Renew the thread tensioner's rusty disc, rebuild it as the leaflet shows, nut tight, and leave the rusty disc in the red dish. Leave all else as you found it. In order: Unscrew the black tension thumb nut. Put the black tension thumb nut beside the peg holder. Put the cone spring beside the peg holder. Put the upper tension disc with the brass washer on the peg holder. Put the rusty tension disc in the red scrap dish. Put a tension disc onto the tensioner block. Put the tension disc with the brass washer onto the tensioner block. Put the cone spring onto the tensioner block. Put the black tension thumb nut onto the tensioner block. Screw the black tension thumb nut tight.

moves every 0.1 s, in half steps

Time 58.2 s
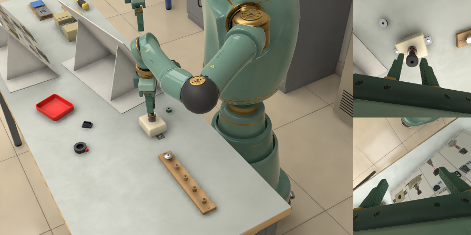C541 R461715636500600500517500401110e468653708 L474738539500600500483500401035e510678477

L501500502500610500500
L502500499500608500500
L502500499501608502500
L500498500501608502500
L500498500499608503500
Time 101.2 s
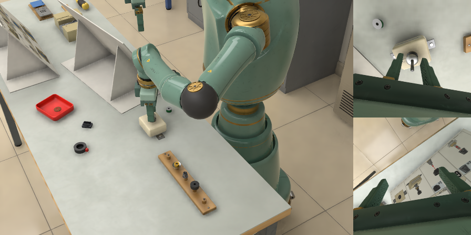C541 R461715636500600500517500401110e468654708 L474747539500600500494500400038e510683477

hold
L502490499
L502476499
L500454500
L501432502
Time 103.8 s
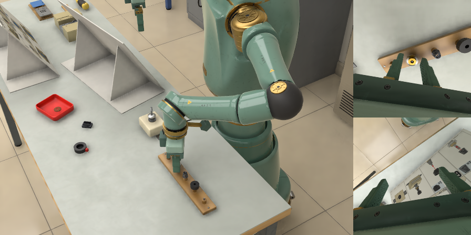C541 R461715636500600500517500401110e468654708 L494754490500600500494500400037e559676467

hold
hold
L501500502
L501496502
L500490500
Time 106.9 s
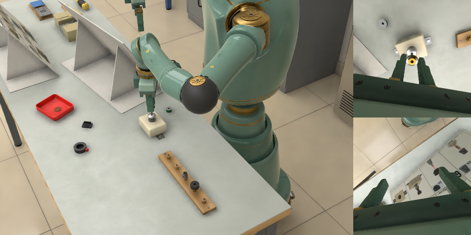C541 R461715636500600500517500401110e468654708 L474739539500600500494500400025e510679477

L503522501
L503524501
L500526500
L500518500
L502510499
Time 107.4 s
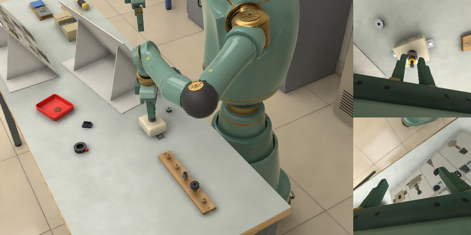C541 R461715636500600500517500401110e468654708 L474745539500600500494500400025e510682477

L502504499
hold
L500500500
hold
L500500500500498500514
L500500500500498500512
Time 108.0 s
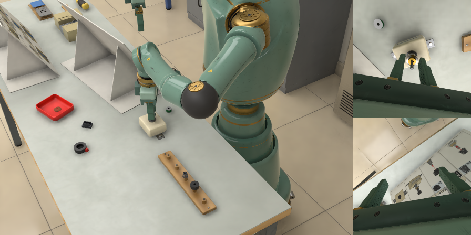C541 R461715636500600500517500401110e468654708 L474746539500600500495500400039e510683477

hold
hold
L503496501
L502486499
L500470500
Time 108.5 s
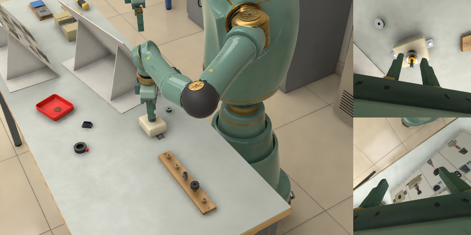C541 R461715636500600500517500401110e468654708 L474745539500600500495500400037e510682477

L500448500
L503434497
L511448480
L519474459
L528496437
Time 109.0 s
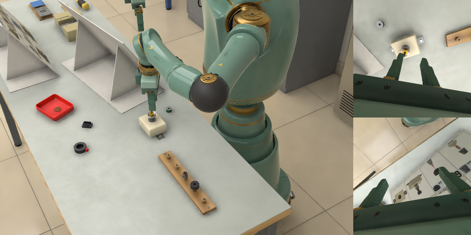C541 R461715636500600500517500401110e468654708 L477732532500600500495500400037e516675474

L536510420500500500491
L540516412
L540518412
L540520412
L539520410
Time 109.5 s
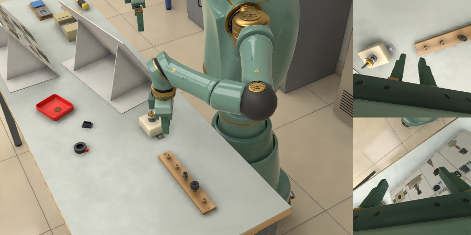C541 R461715636500600500517500401110e468654708 L488737508500600501495501400028e544676466

L539518410
L539518410
L538522413
L536524415
L532530429
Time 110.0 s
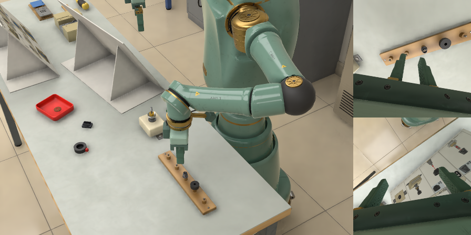C541 R461715636500600500517500401110e468654708 L498743484500600501495501400028e566674468

L524536449
L513538473
L503536491
L499528498
L500516500
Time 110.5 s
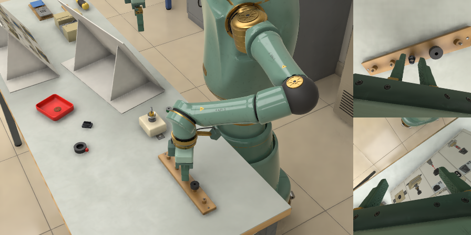C541 R461715636500600500517500401110e468654708 L501752479500600500495500400028e568674469

L501506502
hold
hold
hold
L500500500500500500482
hold
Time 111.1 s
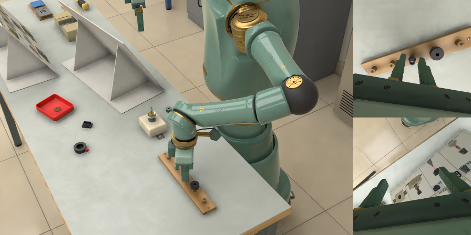C541 R461715636500600500517500401110e468654708 L500753479500600500495500400014e568674468

hold
hold
L503494501500500500495
L503488501
L500478500
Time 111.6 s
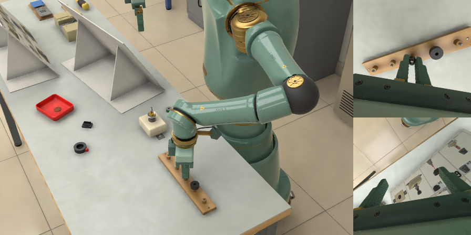C541 R461715636500600500517500401110e468654708 L501752479500600500495500400014e568674469

L500466500
L495458512
L487458533
L477462555
L469470575
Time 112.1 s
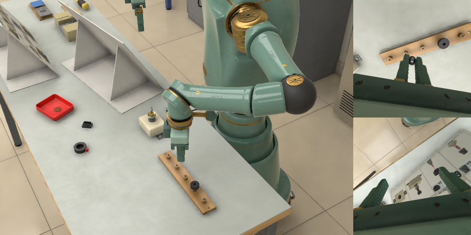C541 R461715636500600500517500401110e468654708 L497741488500600500495500400014e566673468

L462476587500502500500
L461478590
L463480589
L463480589e404506503
L463480589e402500508
